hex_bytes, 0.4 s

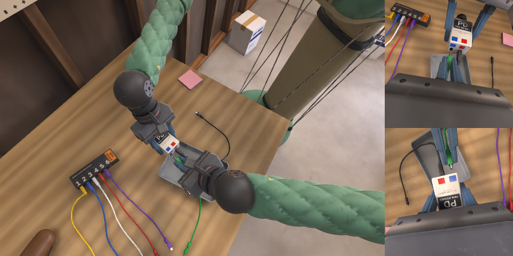R -46 579 228, 32 91 -28, -64 -1 -76, 50. L -2 579 170, -56 67 49, 65 0 76, 9. Camera 696, 5 90 44, 100 -6 0

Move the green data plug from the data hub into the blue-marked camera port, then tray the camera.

7FF802804800800800A3B839801840800800800FFE
